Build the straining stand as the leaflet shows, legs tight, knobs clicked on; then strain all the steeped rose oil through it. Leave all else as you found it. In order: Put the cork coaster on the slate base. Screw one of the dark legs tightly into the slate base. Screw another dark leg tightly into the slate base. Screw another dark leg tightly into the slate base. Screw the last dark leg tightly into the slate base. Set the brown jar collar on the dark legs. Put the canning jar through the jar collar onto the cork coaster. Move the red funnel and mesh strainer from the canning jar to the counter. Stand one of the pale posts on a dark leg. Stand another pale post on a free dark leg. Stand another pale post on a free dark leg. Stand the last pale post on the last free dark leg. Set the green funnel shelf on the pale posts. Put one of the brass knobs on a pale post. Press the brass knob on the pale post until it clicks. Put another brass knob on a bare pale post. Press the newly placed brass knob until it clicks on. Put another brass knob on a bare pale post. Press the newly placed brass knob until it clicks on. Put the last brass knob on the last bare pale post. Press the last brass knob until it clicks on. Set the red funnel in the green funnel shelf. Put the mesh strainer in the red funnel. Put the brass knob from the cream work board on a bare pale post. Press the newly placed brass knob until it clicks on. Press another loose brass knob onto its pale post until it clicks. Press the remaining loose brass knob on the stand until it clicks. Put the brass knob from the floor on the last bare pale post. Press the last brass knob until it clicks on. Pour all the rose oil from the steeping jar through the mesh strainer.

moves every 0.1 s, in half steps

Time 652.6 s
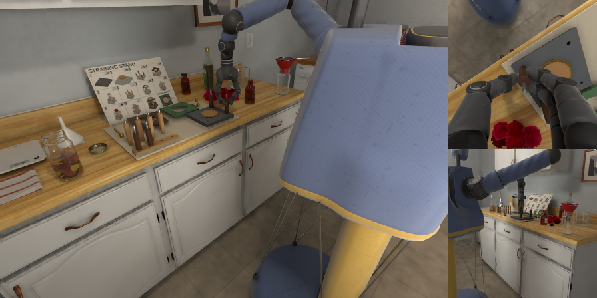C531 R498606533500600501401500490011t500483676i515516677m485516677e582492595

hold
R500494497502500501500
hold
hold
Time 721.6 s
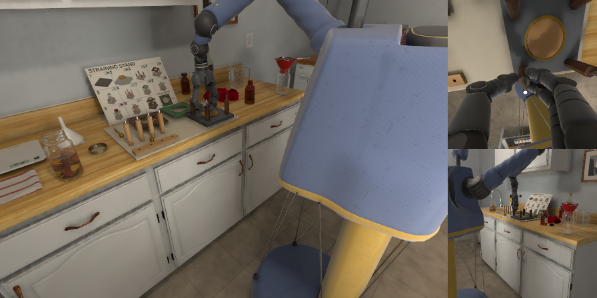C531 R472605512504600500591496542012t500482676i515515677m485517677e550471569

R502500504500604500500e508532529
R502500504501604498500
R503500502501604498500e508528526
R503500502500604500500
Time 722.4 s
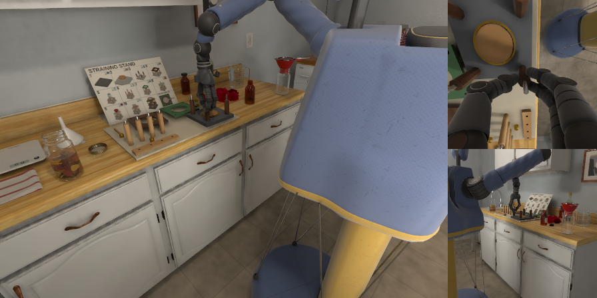C531 R473605513501600495551495414012t500483676i515516677m485518678e555482581

R507500498500600500500e511522518
R507500498500598500500
R505500496500596500500e506520515
R505500496498594499500e505506506
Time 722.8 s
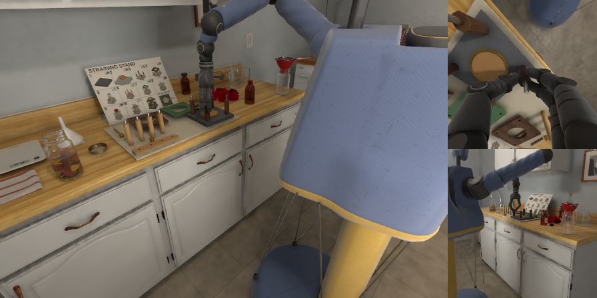C531 R473605513497600495483495402012t500483676i515516678m485518678e557486584

R505500496498594499500e504494498
R504500495501594498500
R504500495501594498500e493510502
R502500497500594500500
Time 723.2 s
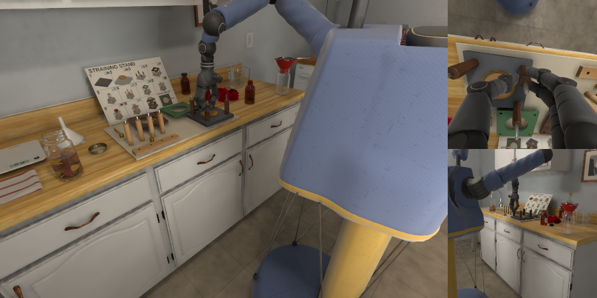C531 R474605513495600498425495434012t500483676i515516678m485518678e557486583

R501500496500596500500e492510501
R501500496500572500500
R501500498500536500500
hold
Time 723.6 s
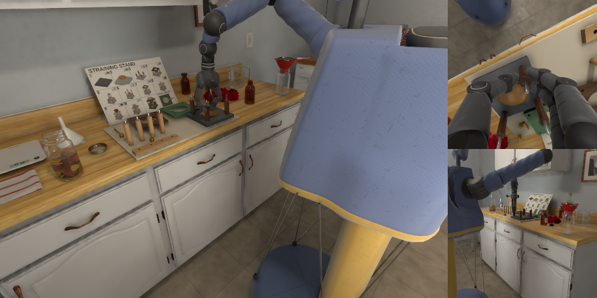C531 R474605512494600500403494477012t500483676i515516678m485518678e556487584

hold
R501498498
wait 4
Rt500509496i500492497m500490496
R500500500501496498500t500501500i500499500m500499500
R500500500501488498500t500499500i500501500m500501500
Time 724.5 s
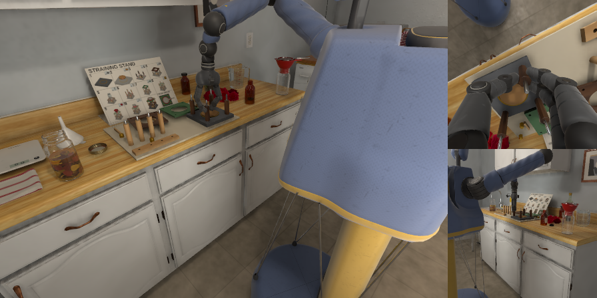C531 R474605512494600500403494476013t500482676i515517678m485518678e556487583

R500500500500478500500t500498500i500503500m500503500
R500500500500448500500t500497500i500503500m500504500
R500500500501420498500t500496500i500503500m500504500e504494498
R498500499504406498500
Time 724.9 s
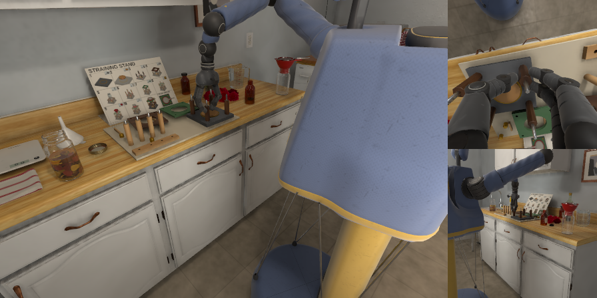C531 R474606513495600498417495445020t500479676i515522679m485522678e556487584

R497498498504402498500i500501499m500501500e497486490
R497496498503402500500i500500499
R498496499503402500500t500499500e497486490
R498498499503404500500i500501500
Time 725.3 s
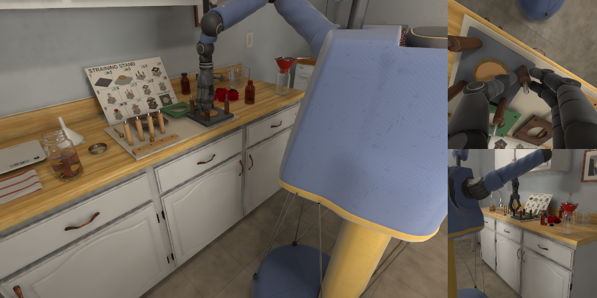C531 R473606513498600498472497404023t500477676i515522678m485523678e556484581

R498498496503402500500t500499500e492482484
R498498496503400500500t500499500
R496496495504400501500e492478481
R498498496504400501500
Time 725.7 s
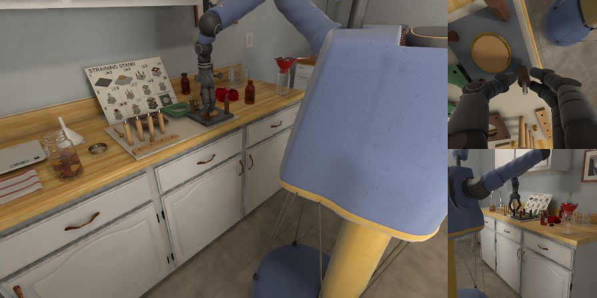C531 R473606513499600499542499409025t500476676i515523678m485523678e554479578

R499498494504398501500e495480484
R499498494502398501500
R499496494502398501500e501484488
R501498496502400501500
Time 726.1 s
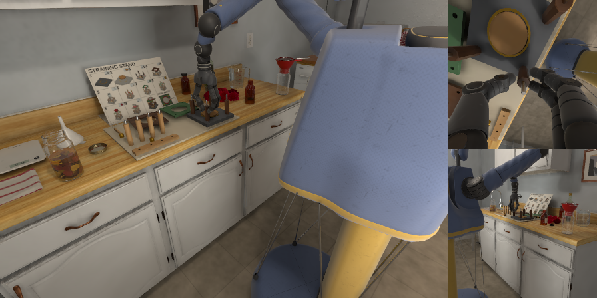C531 R472606513499600500592500460025t500476676i515523678m485523678e553475574

R501496496502400501500e502482487
R501498496500400500500
R501496496500398500500e501482486
R502498494500398500500
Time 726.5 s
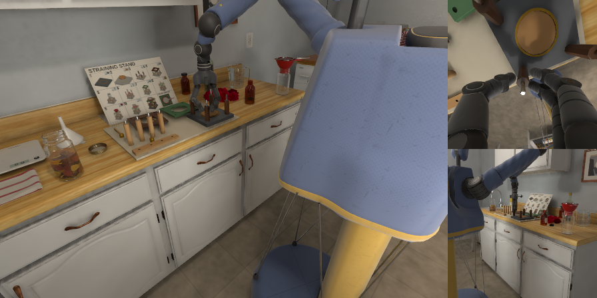C531 R472606512500600500595500532025t500476676i515523678m485523678e553471571

R502496494502398501500
R502498494502400501500e502484487
R502498497502398501500
R502498497500398500500e504482485
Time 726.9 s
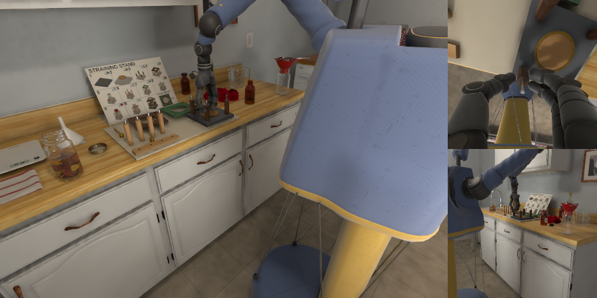C531 R473606512499600500550500587025t500476676i515523678m485523678e554467567

R502496497500398500500
R502498497502400501500
R502498497502418501500e501486488
R501498498500456500500
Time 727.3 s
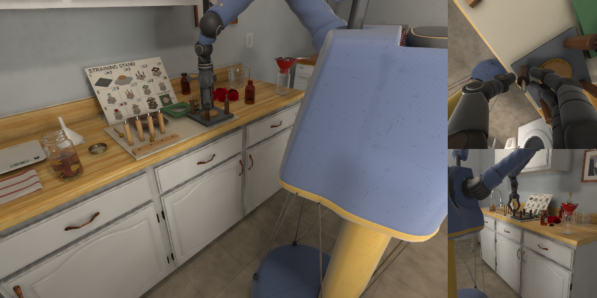C531 R473606512499600500483500599025t500476676i515523678m485523678e554463564

hold
hold
Rt500503500i500497500m500496500e499512512
Rt500505500i500496500m500495500e498520519
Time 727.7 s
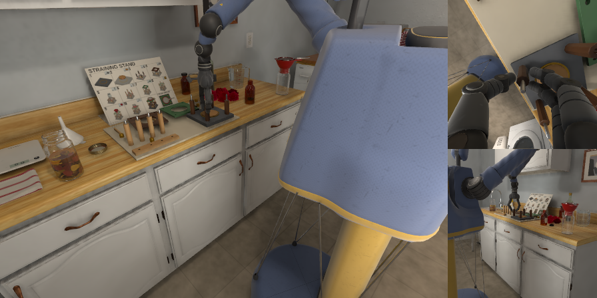C531 R473606512499600500478500597024t500476676i515523678m485523678e554463564

R501498496500504500500m500495500e498526523
Rt500505500i500496500m500494500e499526522
R500498497502506501500t500499500i500496500m500495500
R501498498502508501500m500494500
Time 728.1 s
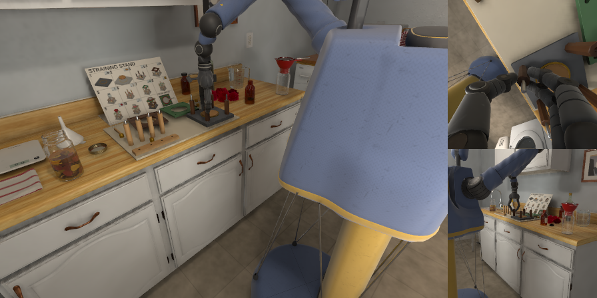C531 R473606512499600500480500598016t500479677i515519678m485517679e554467568

R500498497500514500500t500507497i500497499m500496498
R500498497500526500500t500521492i500490496m500489495
R500498497500556500500t500530486i500482492m500481491
R500496497500584500500t500531484i500480491m500479490
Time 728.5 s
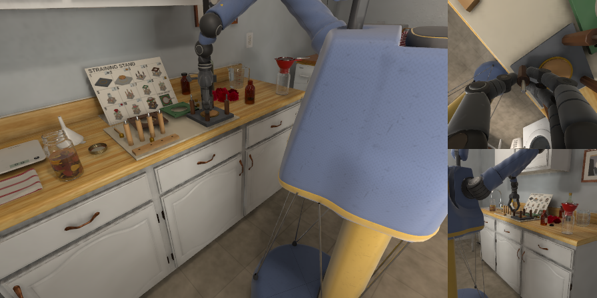C531 R473606512499600500502500600012t500481676i515517677m485515678e554468569

R497496500498598499500i500479490m500479490e497522518
R497496500498602499500t500530485i500479491
R499496502500602500500
R499496502500602500500e499520514
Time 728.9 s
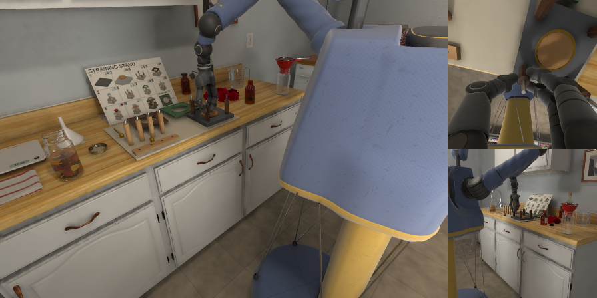C531 R473606512499600500567501574011t500482676i515516677m485514677e553473573

R500496503500602500500
R500496503500600500500
R500496503500602500500e501520516
R502496504500602500500
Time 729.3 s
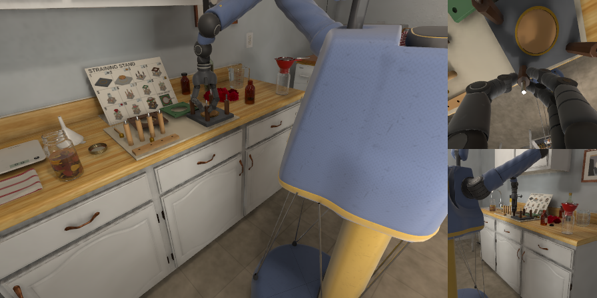C531 R472606512499600500599501512011t500482676i515516677m485514677e553477575

R502496504500602500500
R502496504498602499500e502520514
R505496504498602499500
R505494504500602500500
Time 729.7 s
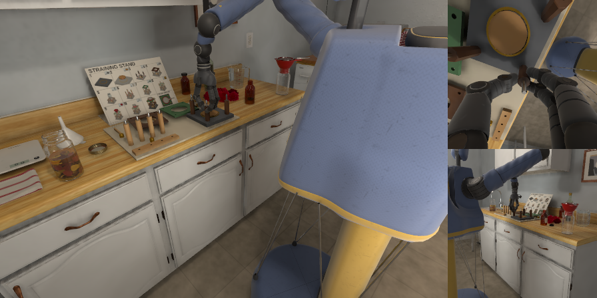C531 R472606512499600499582500443011t500482676i515517677m485514677e553480578

R503494502500600500500e500518513
R504494501500596500500e502504504
R504494501500594500500e503498500
R506494499500596500500
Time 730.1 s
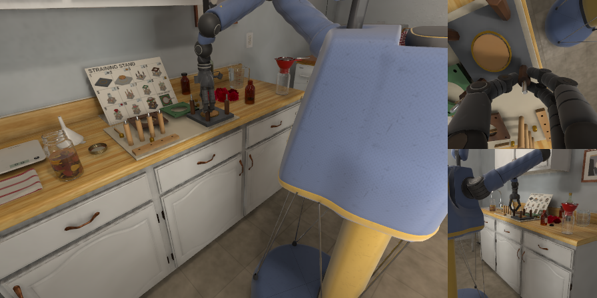C531 R473606513499600500526500404011t500483676i515517677m485515677e553482579

R506494499500600500500e503514510
R504494498500602500500
R504494498500602500500e500516510
R502494497498600499500t500528485i500477490m500478490
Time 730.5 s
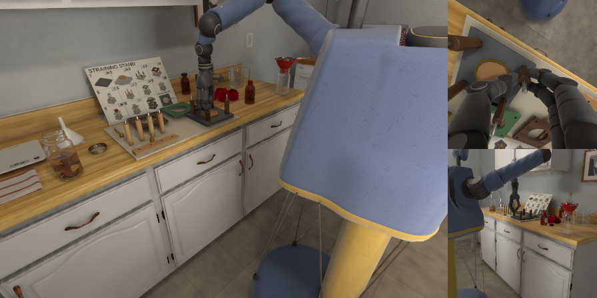C531 R473606513499600500456500410011t500483676i515517677m485515677e553485581

R502494497500600500500e500516510
R502494497500600500500
R501494496500600500500e498516509
R501494496500576500500
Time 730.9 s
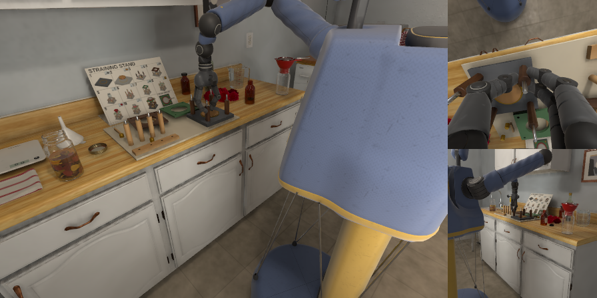C531 R474606513499600500408499462011t500483676i515517677m485515677e553488583

R500494497500538500500
hold
hold
R500498497500500500500
hold
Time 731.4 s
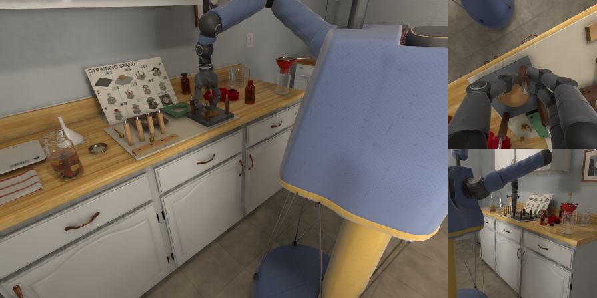C531 R474606512499600499402499478011t500483676i515517677m485515677e552489583

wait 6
R500496497500498500500t500526488i500479491m500481492
R500494497503494500500t500512496i500490497m500491497
R500494497503488500500t500499500i500501500m500501500
R500494497502476501500t500498500i500502500m500502500
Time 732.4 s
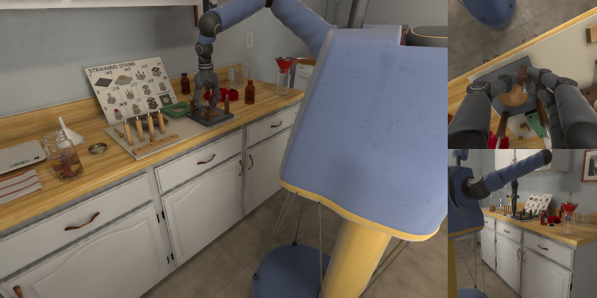C531 R474606512500600500403500474012t500481677i515518678m485515678e552489582

R498496499500446500500t500498500i500503500m500503500
R500496500500418500500t500497499i500503499m500503499e505490496
R500498500500404500500i500503499m500503499
R500498497502400501500m500503500e505486494
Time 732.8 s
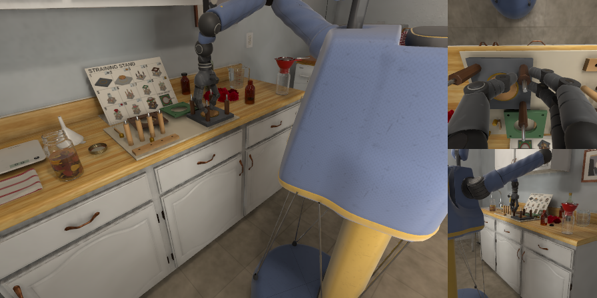C531 R473606513499600500428499431020t500478676i515522677m485519677e553487582

R500498497502400501500i500501500m500502500
R500496497502400501500i500499500e500486490
R498498499500400500500m500502500
R498498496500402500500i500500501m500502501e500486493
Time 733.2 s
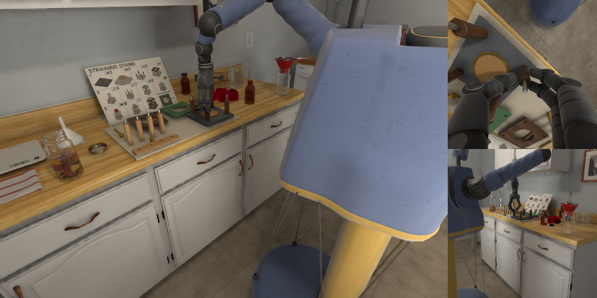C531 R473606513499600500492500400022t500477676i515522677m485521677e553483580

R498498496502402501500t500499501
R498496496502400501500e500484490
R500498497502400501500m500501500
R500496497502400501500e503484490
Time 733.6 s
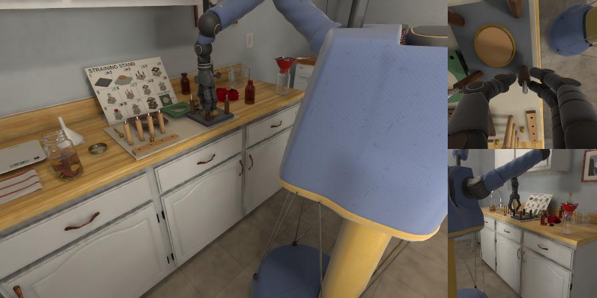C531 R473606513499600500560500420024t500476677i515523678m485522678e553480578

R501498496501400498500
R499496494501400498500
R499496494502402501500e503486490
R501498496500402503500
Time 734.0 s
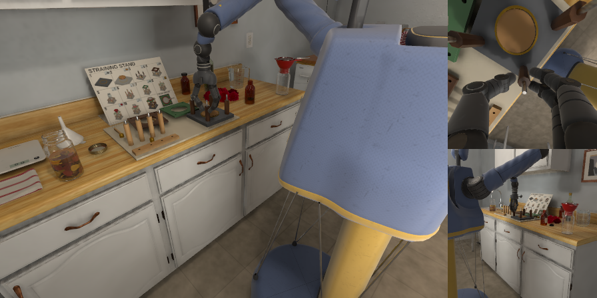C531 R472606513500600500598500479024t500476677i515523678m485523678e553476575

R502498494500400500500e503484490
R501496496500400500500
R499496494502400501500e501482486
R501498496502400501500
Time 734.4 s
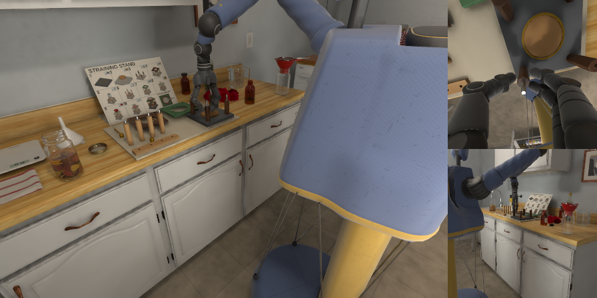C531 R472606512499600500588501548024t500476677i515523678m485523678e553472572

R502498494500400500500e501482488
R504498495500400500500
R502496497502402501500
R502498497502402501500e504484488
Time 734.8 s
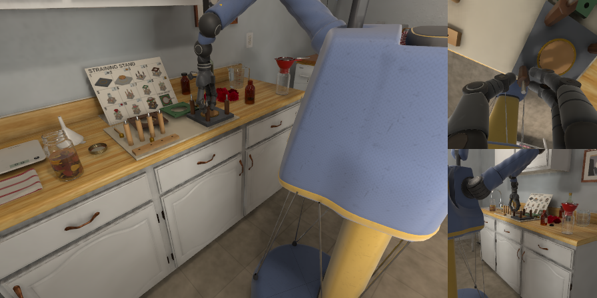C531 R473606512499600500534500594024t500476677i515523678m485523678e553468569

R504498498500402500500
R502496497500428500500
R502498497500468500500
hold
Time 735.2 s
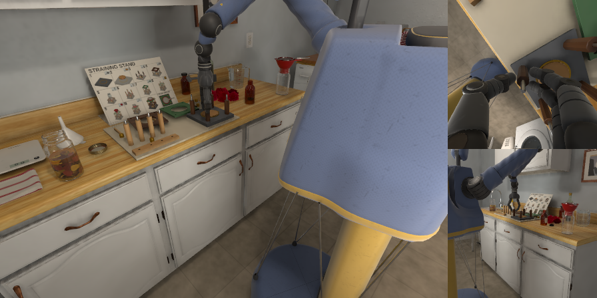C531 R473606512499600500485500599024t500476677i515523678m485523678e554466567

R500498497500500500500
hold
Rt500502500i500498500m500499500
Rt500505500i500495500m500495500
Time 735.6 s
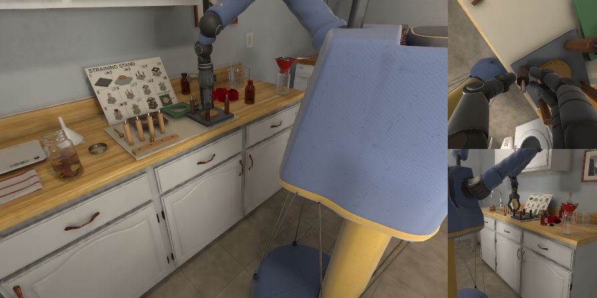C531 R473606512499600500485500599023t500477677i515522678m485523678e554466567

R501498496500502500500t500505500i500495500
R500498497500504500500t500502500i500495500m500495500
R501498498t500500499i500495500m500495500
R501498498502504501500i500495500m500499500
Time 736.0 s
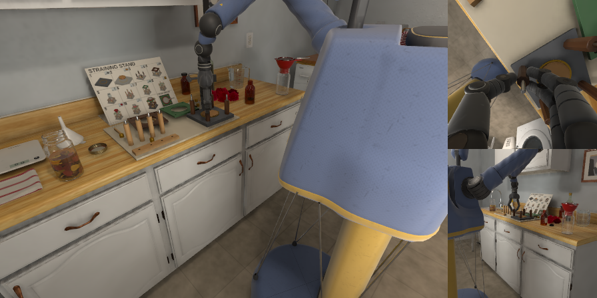C531 R473606512499600500487500599017t500478677i515517678m485518678e554466567

R501498498502506501500t500503499i500499499m500499499
R501498496500512500500t500515494i500491496m500491496
R501498496500522500500t500524490i500485493m500484493e499504502
R500498497500548500500i500484493
